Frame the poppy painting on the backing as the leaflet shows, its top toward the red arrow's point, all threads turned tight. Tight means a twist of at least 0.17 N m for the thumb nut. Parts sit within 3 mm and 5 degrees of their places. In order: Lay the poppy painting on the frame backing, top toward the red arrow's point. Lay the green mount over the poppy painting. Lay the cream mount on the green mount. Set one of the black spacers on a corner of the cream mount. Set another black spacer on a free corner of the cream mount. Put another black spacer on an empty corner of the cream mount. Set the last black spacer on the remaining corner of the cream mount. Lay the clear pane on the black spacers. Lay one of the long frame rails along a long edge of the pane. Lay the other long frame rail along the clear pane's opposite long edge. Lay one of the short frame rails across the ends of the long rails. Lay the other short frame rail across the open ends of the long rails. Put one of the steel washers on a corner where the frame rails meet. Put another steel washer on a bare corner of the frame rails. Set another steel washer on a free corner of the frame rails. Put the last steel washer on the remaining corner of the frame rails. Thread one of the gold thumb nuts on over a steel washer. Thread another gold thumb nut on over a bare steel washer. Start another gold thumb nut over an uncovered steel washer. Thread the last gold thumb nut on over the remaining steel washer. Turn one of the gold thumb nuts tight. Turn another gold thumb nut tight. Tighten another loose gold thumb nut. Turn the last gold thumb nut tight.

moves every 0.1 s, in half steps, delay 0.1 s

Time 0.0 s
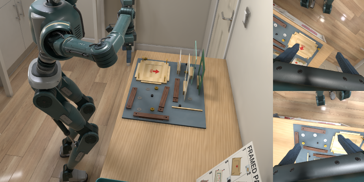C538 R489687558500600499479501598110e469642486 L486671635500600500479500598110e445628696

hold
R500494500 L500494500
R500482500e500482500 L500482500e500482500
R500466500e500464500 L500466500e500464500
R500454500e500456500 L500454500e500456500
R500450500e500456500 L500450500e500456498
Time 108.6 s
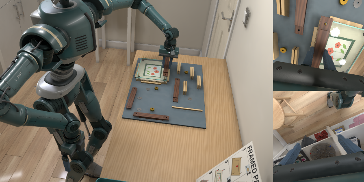C538 R438749446500600500534500594110e389646414 L547733607495600501401495514027e499650654

L500510500500500502500
L502510500
L502508500
L502508500
L502510500
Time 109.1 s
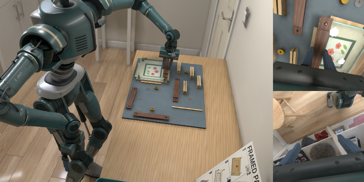C538 R438749446500600500534500594110e389646414 L547736607493600501401493514027e500651652

L502510500
L502510500499500496500
L502510498499500494500
L500510498499500494500
L500510500499500492500
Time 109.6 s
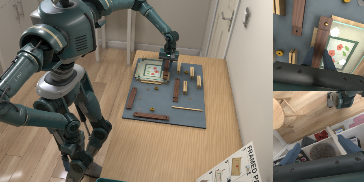C538 R438749446500600500534500594110e389646414 L547738607495600501401495514027e500651652

L500508500499500492500
L500506500
L500504500498500498500
hold
hold
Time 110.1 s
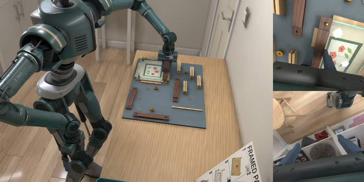C538 R438749446500600500534500594110e389646414 L548740607500600500401500514027e499652653

L500502500502500500510
L500502500502500500508
hold
hold
L500496500
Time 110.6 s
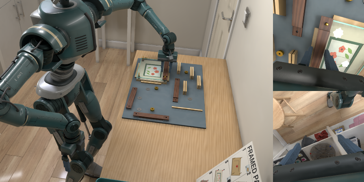C538 R438749446500600500534500594110e389646414 L548740607501600501401501514035e499652653

L501480496
L502464488500500500506
L511460460
L521466431
L529478408500502502500
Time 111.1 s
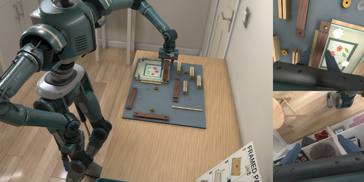C538 R438749446500600500534500594110e389646414 L549734603501600501401501514041e500651652

L530492401
L529496398500502500500e555510423
L530498399e552504417
L527512412e541512422
L521526431500502500500
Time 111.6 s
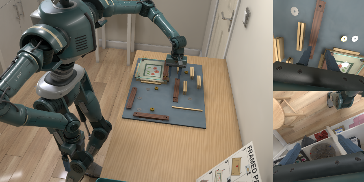C538 R438749446500600500534500594110e389647414 L557731577500600501401500516041e514653633

L510534465
L505532489
L500526502
L500516500500500498500
L500508500
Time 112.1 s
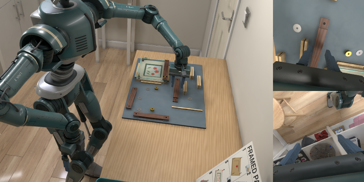C538 R438749446500600500534500594110e389647414 L560739567500600501401499516041e518658623

hold
hold
hold
L500514500
L500530500
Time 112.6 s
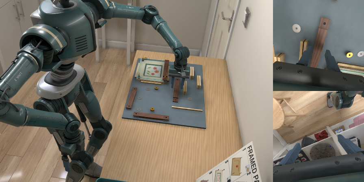C538 R438749446500600500534500594110e389647414 L560741567500600501401500516041e518659623

L500532502
L502524502498500500500
L500516500
L500510498
hold
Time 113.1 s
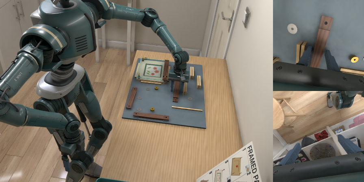C538 R438749446500600500534500594110e389647414 L560747567500600500401500516041e518661621

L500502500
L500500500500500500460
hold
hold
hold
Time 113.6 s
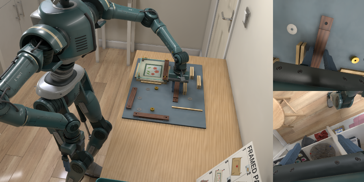C538 R438749446500600500534500594110e389647414 L560747567500600500401500516028e518662621

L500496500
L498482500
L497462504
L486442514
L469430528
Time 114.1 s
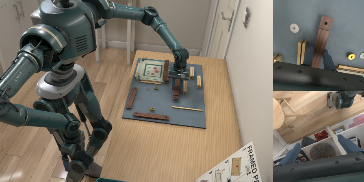C538 R438749446500600500534500594110e389647414 L559741568500600500401500516027e518660623

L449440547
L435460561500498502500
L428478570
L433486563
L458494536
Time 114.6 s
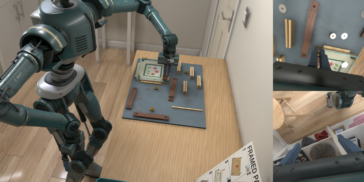C538 R438749446500600500534500594110e389647414 L544729583501600500401501515003e509652642

L487500510
hold
L502500498500500500540
L509504491500500500540
L519510477500502500540
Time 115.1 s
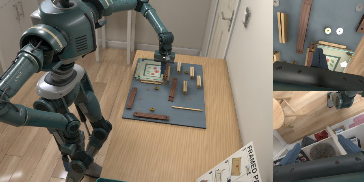C538 R438749446500600500534500594110e389647414 L540729585500600500401500515004e505651647

L535520459500504500533
L550528445500504500500
L551530443500504500500
L546526450500504500500
L532522464
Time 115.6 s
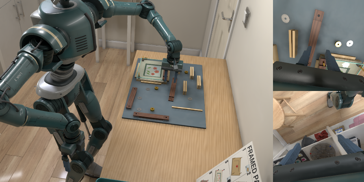C538 R438749446500600500534500594110e389647414 L552735573500600500402500519041e513655634

L516518480500502498500
L507514493
L504512499
L500506500
hold
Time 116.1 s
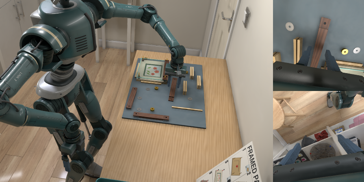C538 R438749446500600500534500594110e389647414 L555739569500600500402500520041e516659627

hold
hold
L500516500
L500532500
L500534500
L500526500
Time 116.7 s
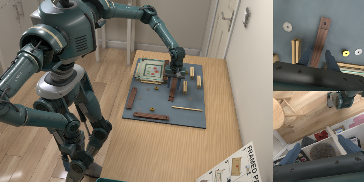C538 R438749446500600500534500594110e389647414 L555743569500600500402500520041e516660626

L500518500
L500510500
L500504500
hold
L500500500500500500460
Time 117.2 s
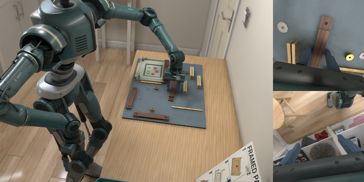C538 R438749446500600500534500594110e389647414 L555747569500600500402500520041e516662625

hold
hold
hold
hold
hold
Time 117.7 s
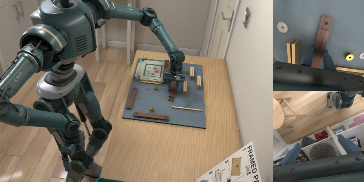C538 R438749446500600500534500594110e389647414 L555747569500600500402500520027e516662625

L500496500
L500482500
L498464502
L491440509
L480424519
L463432539
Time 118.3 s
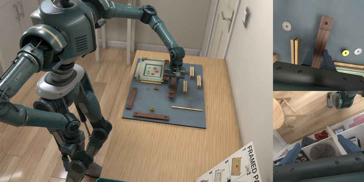C538 R438749446500600500534500594110e389647414 L554740570501600500402500520027e516659629

L445450555500498502500
L432470567500496502500e455470574
L428484572
L428490572500496502500
L428492572
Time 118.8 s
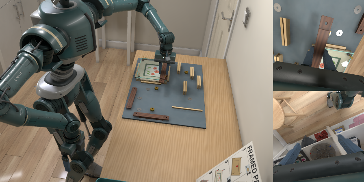C538 R438749446500600500534500594110e389647414 L539727584501600500402501518027e505650648

L428492572502498500500
L426492572502496500500
L426492572
L432494569500498502500
L445512555500498502500
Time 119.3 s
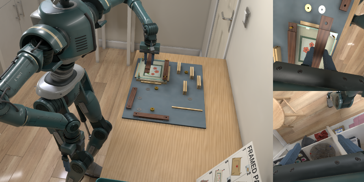C538 R438749446500600500534500594110e389647414 L519724604501600501401501515027e483645665

L464530537
L482536518
L495532507
L500522500
L500514500
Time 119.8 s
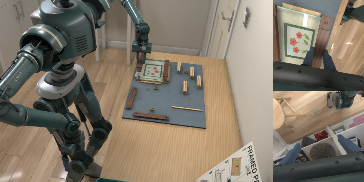C538 R438749446500600500534500594110e389647414 L510731613500600501401500514027e474642669

L500506500500498500500
hold
hold
hold
L502500500499500496500
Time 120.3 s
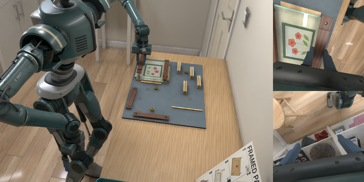C538 R438749446500600500534500594110e389647414 L510733613500600501401500514027e475643669

L502500500499500492500
L500502500499500492500
L498502498499500492500
L500506498499500494500
L500508500499500496500
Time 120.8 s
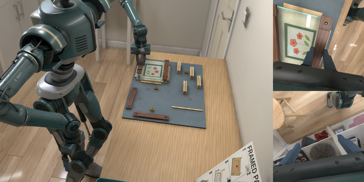C538 R438749446500600500534500594110e389647414 L510733613507600500401507514027e473642669

L500510500
L498510500
L498510502
L498510502
L498510500
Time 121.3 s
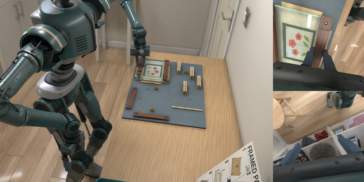C538 R438749446500600500534500594110e389647414 L510736613508600500401508514027e474643669

L500510500
L500508500500500502500
L500508500501500506500
L502510500501500508500
L502510500501500508500
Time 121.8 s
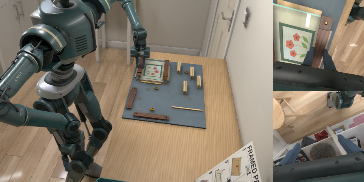C538 R438749446500600500534500594110e389647414 L510739613505600500401505514027e476644669

L500506498501500506500
L500504500
L500502500
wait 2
L500502500500500500510
L500502500500500500508
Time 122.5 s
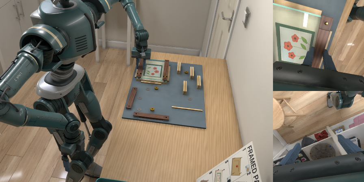C538 R438749446500600500534500594110e389647414 L510740613501600500401501514027e478645668

hold
hold
L500490498
L499472496
L495462474500500500506
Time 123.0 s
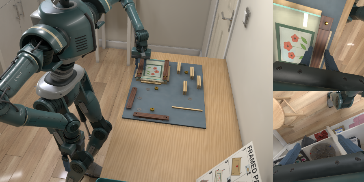C538 R438749446500600500534500594110e389647414 L510740613501600500401501514035e478645668

L489464441500502502500
L483476415
L480492404502502500500e579530454
L479502396502502500500e593536436
L479504396500502500500e589536426
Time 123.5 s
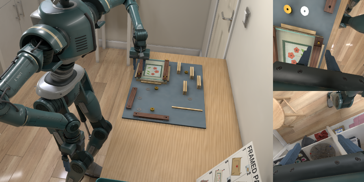C538 R438749446500600500534500594110e389647414 L506732596501600501401501515041e488649662

L479504396
L479502394500502502500
L479502394500504502500
L479502394
L480504402
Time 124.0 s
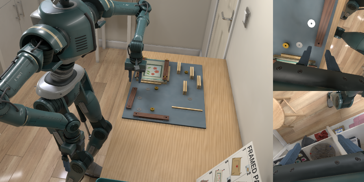C538 R438749446500600500534500594110e389647414 L501733566500600501401500517041e510659637

L481508410500502500500e534526401
L488516433e521518427
L494524469
L497526492
L500520500
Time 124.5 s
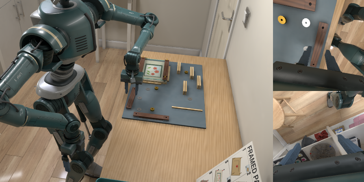C538 R438749446500600500534500594110e389647414 L497737546500600501402500518041e518666615

L500512500
hold
hold
hold
L502516500498500500500
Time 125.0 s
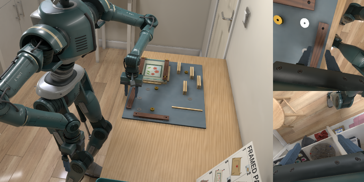C538 R438749446500600500534500594110e389647414 L497740546500600501402500518041e518668615

L502530498
L502530500
L500524500
L500518500
L500510500500500498460
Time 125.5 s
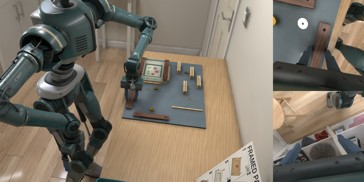C538 R438749446500600500534500594110e389647414 L497746546500600500402500518041e516671615

L500504500
hold
hold
L502498500
L503486506498506502500
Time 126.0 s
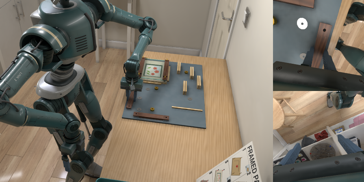C538 R438749446500600500534500594110e389647414 L497747546501600500402501518027e516672615

L508472515498514500500
L521472536500534500500
L532476559502556500500
L542478575500572500500
L547478585500580500500
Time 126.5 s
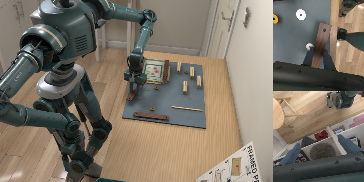C538 R438749446500600500534500594110e389647414 L502741555501600500413501549027e516664624

L549476588500586500500
L549476588500586500500e461444577
L548476589500586500500
L547478585500584500500
L540482574500572500500
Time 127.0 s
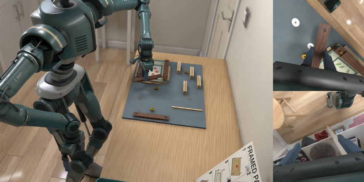C538 R438749446500600500534500594110e389647414 L516734580500600499475501597027e506650646

L531486557502556498500
L523496535502538498500
L513508521500522500500
L505512509
L500512502
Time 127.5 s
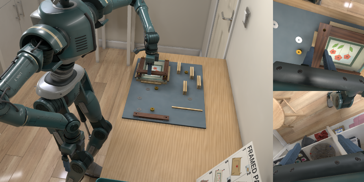C538 R438749446500600500534500594110e389647414 L522733592500600499514501599027e498646655

hold
hold
hold
L500500500502502500500
L502500500506502499500
L502502500510500497500
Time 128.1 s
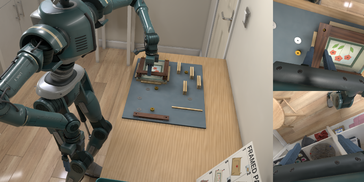C538 R438749446500600500534500594110e389647414 L522734592500600500514500599027e498647655

L502502500510500497500
L500504500508500499500
L500506502
L500508502502500500500
L500510500
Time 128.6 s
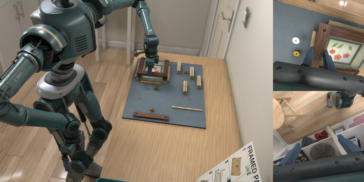C538 R438749446500600500534500594110e389647414 L522735592502600507514493599027e501647652

L500510498
L499510496
L500510498
L500510498
L500510498496500501500
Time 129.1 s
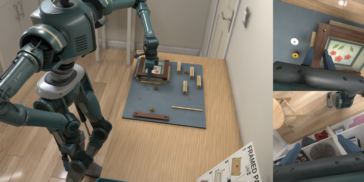C538 R438749446500600500534500594110e389647414 L522738592502600508514492599027e502648651

L500508498492500501500
L500506498490500501500
L500504498492500501500
hold
L500502500498500500500
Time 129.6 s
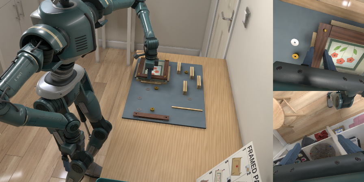C538 R438749446500600500534500594110e389647414 L522740592501600502514498599027e500649653

hold
hold
L500502500500500500510
L500502500500500500508
hold
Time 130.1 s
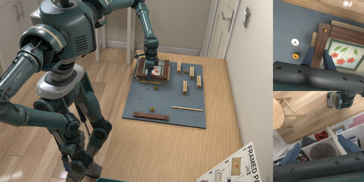C538 R438749446500600500534500594110e389647414 L522740592501600501514499599033e500649653

L500500500
L500490498
L499472496
L499464476500500500506
L499464444e534488467
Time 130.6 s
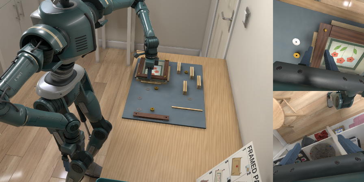C538 R438749446500600500534500594110e389647414 L522738591501600501514499599035e499648653

L500474417
L500490403
L499502399
L499504397
L499504395
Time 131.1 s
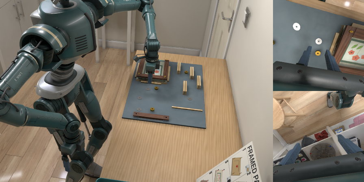C538 R438749446500600500534500594110e389646414 L522733569501600501514499599041e513649637

L499504395
L499504397e530510405
L499504397e524508400
L499504395
L499504397498500502500
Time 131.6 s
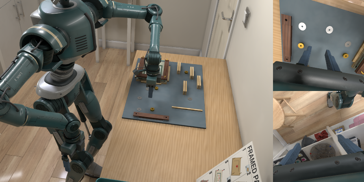C538 R438749446500600500534501594110e389647414 L522734540501600501514499599041e523653610

L500502403
L499502411
L500510434
L500522466
L501524490
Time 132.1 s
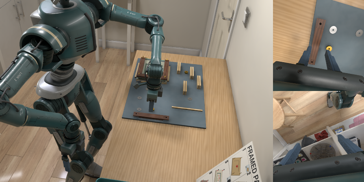C538 R438749446500600500534500594110e389647414 L522735515499600501514500599041e523657586

L502518498
L500510500
hold
hold
hold
